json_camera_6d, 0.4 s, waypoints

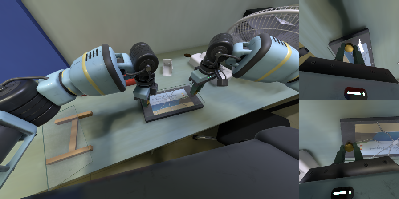R 225 -44 491, 0 59 81, -89 36 -27, 25. L -15 9 452, 1 59 81, 32 -77 55, 25. Base. Camera 1186, 0 -59 -81
{"right": {"position": [0.225, -0.044, 0.491], "rotation": [0.451, 0.723, -0.524, -0.893, 0.363, -0.268], "gripper": 0.025}, "left": {"position": [-0.015, 0.009, 0.452], "rotation": [-0.949, -0.250, 0.194, 0.316, -0.770, 0.554], "gripper": 0.025}, "base": [0.000, 0.000, 0.000]}

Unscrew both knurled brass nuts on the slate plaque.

{"right": {"position": [0.225, -0.045, 0.491], "rotation": [0.191, 0.795, -0.575, -0.982, 0.153, -0.115], "gripper": 0.036}, "left": {"position": [-0.015, 0.008, 0.452], "rotation": [-0.827, -0.447, 0.342, 0.562, -0.667, 0.489], "gripper": 0.036}, "base": [0.000, 0.000, 0.000]}
